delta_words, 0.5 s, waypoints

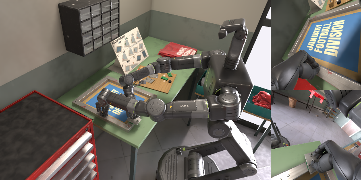R 43 897 904, 14 99 3, 21 0 -98, 15, tips 15 32 124, 21 62 126, 4 62 126, -13 63 122, -27 64 109. L -143 935 934, 4 99 -16, 32 -16 -93, 0, tips 12 -43 123, 21 -45 123, 5 -48 124, -12 -51 122, -28 -88 110. Base. Camera 975, 3 61 79, 100 -5 0

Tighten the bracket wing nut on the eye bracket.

R left 1 down 14 tipaway 0 open 1t500500500m500500500r500499500l500500500 L right 3 down 19 near 5 tipright 1 open 1t509461475i498518489m500510495r500500500l500501500 B500500500
